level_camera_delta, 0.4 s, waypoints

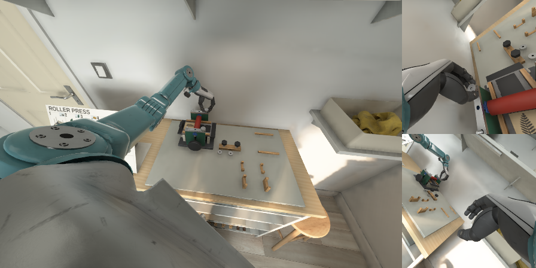R 499 338 45, -11 88 45, -21 -47 86, 40, tips 15 19 125, 24 74 126, 6 74 125. L 31 460 621, 1 100 0, -98 1 -18, 16, tips 16 -30 124, 24 -60 126, 6 -62 125. Base. Head 41 47. Camera 1502, 0 73 68, 100 0 0

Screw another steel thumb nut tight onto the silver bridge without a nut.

R500500500500500500501t500500500i500500500m500500500 L497500504500500500501t500501500i500499500m500499500 B500500500 E499500
